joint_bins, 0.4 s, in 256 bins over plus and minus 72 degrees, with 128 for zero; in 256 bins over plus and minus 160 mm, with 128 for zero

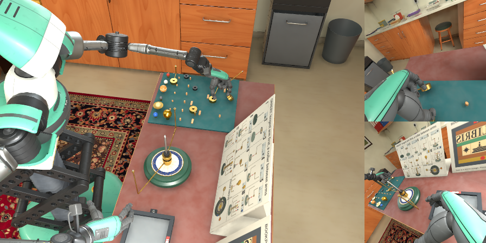R joints 107 134 -107 127 -45 59 -172, 296 -336 923, -9 88 -48, 96 -5 -27, 96, tips 15 -12 123, 21 106 124, 4 106 125, -13 107 122, -28 104 102. L joints 69 36 -56 69 45 -56 49, 716 227 802, 7 -24 -97, -97 -26 -1, 29, tips 15 -16 125, 15 -77 126, 6 -44 74, -10 -40 66, -21 -39 60. Torso joints 189. Base. Camera 493 -870 1869, 3 67 -74, 100 -7 -2

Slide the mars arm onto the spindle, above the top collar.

128 128 128 128 128 128 128 255 128 128 128 128 128 128 128 128 128 128 128 128 128 128 128 128 130 126 131 128 129 130 77 128 128 128 128 128 128 128 128 128 128 128 128 128 128 128 128 128 128 128
